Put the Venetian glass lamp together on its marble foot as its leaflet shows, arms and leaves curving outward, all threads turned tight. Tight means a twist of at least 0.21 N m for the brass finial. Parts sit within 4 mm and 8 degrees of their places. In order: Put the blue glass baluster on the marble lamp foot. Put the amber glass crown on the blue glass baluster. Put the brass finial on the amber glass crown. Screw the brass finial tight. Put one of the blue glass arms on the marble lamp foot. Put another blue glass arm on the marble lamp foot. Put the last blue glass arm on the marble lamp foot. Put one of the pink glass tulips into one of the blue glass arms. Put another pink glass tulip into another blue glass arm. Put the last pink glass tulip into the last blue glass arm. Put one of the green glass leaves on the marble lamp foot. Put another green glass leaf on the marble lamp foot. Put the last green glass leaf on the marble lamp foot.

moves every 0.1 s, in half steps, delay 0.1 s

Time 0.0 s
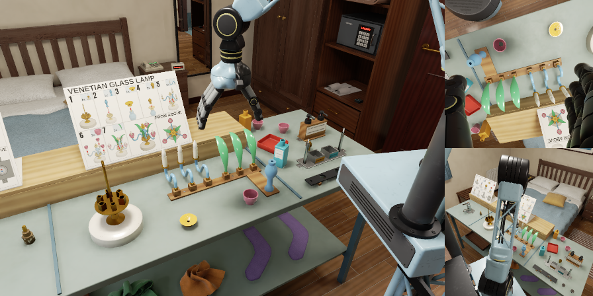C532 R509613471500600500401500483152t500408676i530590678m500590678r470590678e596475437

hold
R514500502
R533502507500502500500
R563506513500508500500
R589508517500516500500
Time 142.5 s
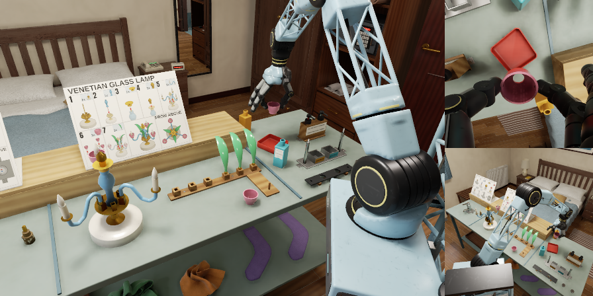C532 R558646568498600501401498484046t500464675i530598675m500534678r470595677e571516469

R417462401i500498501
R415464399
R415466401
R413468403498500498500
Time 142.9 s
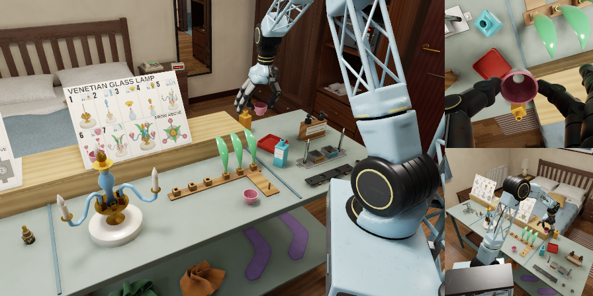C532 R541638547498600501401498485046t500464675i530596676m500534678r470595677e568506452

R413470403
R411472404
R413474401
R413474401500500500500
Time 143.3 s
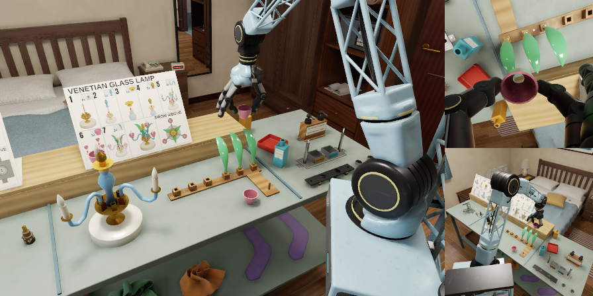C532 R523632527499600501401499485046t500464675i530596676m500534678r470595677e565500438

R411474404
R409476404
R410480406
R410480406
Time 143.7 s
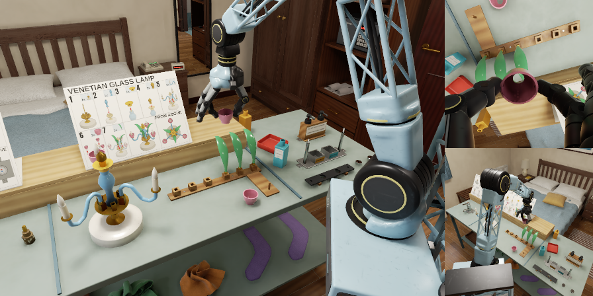C532 R504626506499600502401499485046t500464675i530596676m500534678r470595677e564496426

R409480404500500500500e480496460
R410480406
R408482406
R408484406
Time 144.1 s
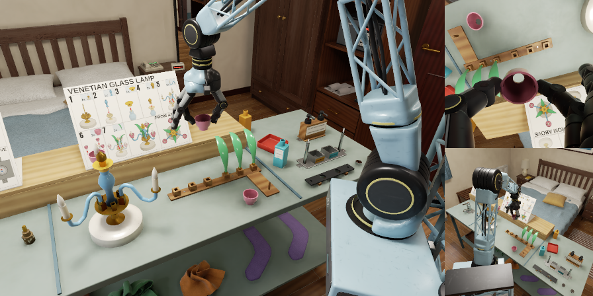C532 R485622486499600502401500486046t500464675i530596676m500534678r470595677e561495418

R408486406
R404486407500502500500
R406486409
R406486409
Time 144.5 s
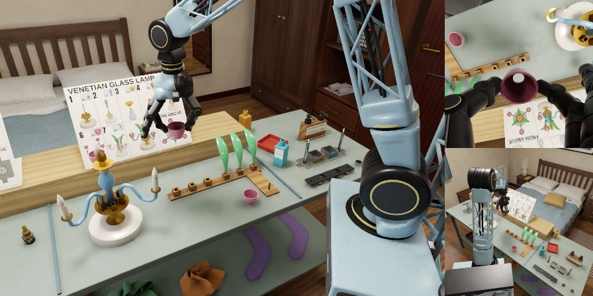C532 R465619466500600502401500486046t500464675i530596676m500534678r470595677e554496413

R406488407
R402490409
R402492409
R402492411500500500500
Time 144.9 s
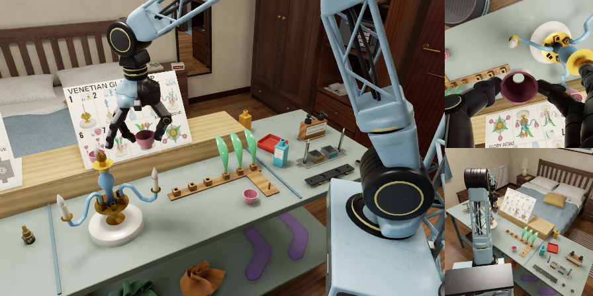C532 R445616447500600503401500487046t500464675i530596676m500534678r470595677e545500409

R402494411
R399498414
R397502416500500502500
R399504418
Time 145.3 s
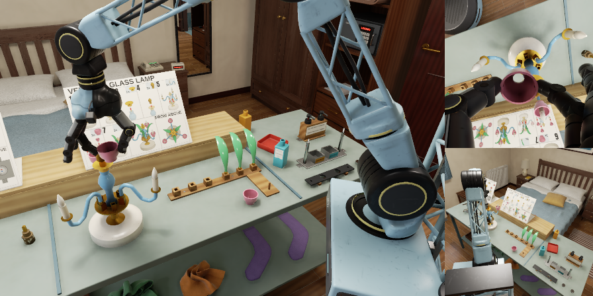C532 R424615428501600503401501487046t500464675i530596676m500534678r470595677e531507404

R404508423
R410516434
R427528456
R446536476
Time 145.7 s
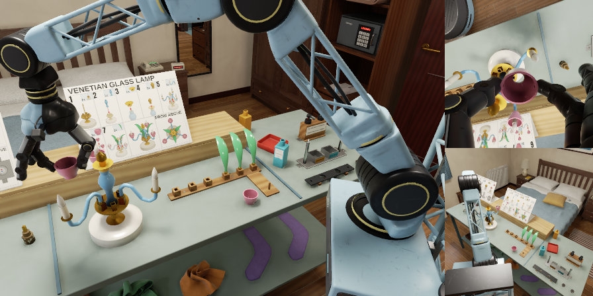C532 R404617412501600503401501487046t500464675i530596676m500534678r470595677e515519399

R472538490
R492536497
R500522500
hold
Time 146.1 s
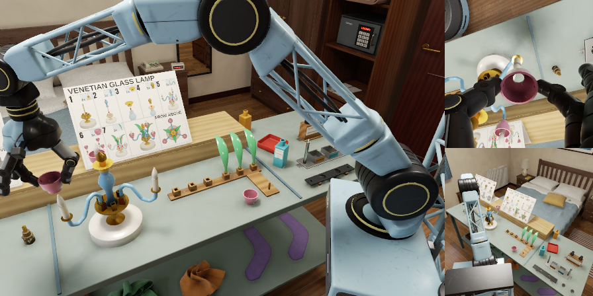C532 R397625408501600503401501487046t500464675i530596676m500534678r470595677e508526398

hold
hold
R504508499
R506518499500500502500
